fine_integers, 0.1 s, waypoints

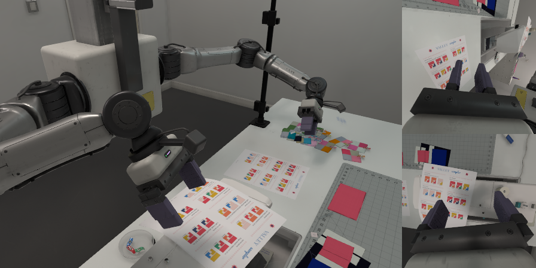R 512 -269 1110, 53 13 -84, 24 -97 0, 94. L 538 430 940, 18 -75 -63, -27 -66 71, 29. Base. Camera 759 -565 1456, -50 71 -49, 82 58 0
51188,-26870,110992,-29274,-3570,-8662,9391,53794,43009,94023,22712,-2190,3443,2864,0,0,0

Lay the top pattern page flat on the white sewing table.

done
